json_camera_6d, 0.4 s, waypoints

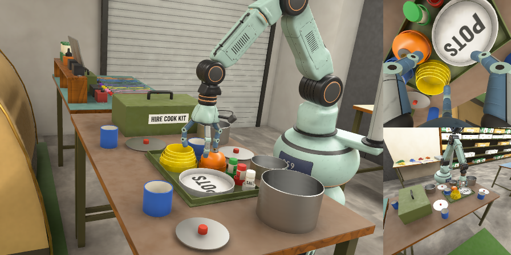R 35 65 1123, -10 95 28, -77 11 -63, 103, tips 0 -60 147, 51 29 147, -52 29 147. Base. Camera 490, 9 -95 -28
{"arm": {"position": [0.035, 0.065, 1.123], "rotation": [0.629, 0.279, -0.725, -0.771, 0.107, -0.628], "gripper": 0.103, "thumb": [0.000, -0.060, 0.147], "index": [0.051, 0.029, 0.147], "middle": [-0.052, 0.029, 0.147]}, "base": [0.000, 0.000, 0.000]}

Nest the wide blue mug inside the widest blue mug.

{"arm": {"position": [-0.032, 0.100, 0.999], "rotation": [0.866, 0.214, -0.451, -0.491, 0.198, -0.849], "gripper": 0.103, "thumb": [0.000, -0.060, 0.147], "index": [0.052, 0.030, 0.147], "middle": [-0.052, 0.029, 0.147]}, "base": [0.000, 0.000, 0.000]}
